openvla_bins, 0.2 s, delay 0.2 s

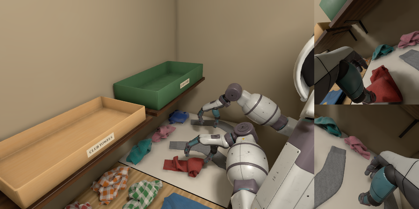R 315 116 1241, 2 91 42, -84 -21 50, 60, tips 21 18 153, 30 98 155, 5 98 154. L 197 251 988, -40 81 44, 91 42 4, 78, tips 21 -9 153, 30 -107 155, 5 -108 155. Base. Camera 1518, -5 -91 -41

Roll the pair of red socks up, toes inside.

128 128 128 128 128 128 128 128 128 128 128 128 128 128 128 128 130 137 133 128 137 129 182 128 130 128 128 127 128 128 127 128 128 128 128
